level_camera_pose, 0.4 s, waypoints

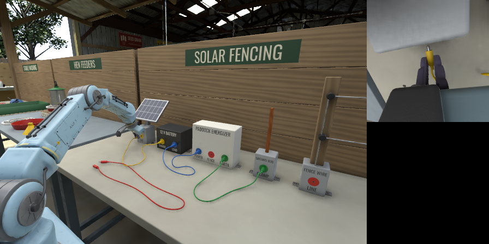R -291 367 1071, 14 90 42, 81 14 -56, 11. Base. Camera 427, 0 25 97, 100 0 0
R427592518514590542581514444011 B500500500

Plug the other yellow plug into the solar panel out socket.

R429592520515589542581513443000
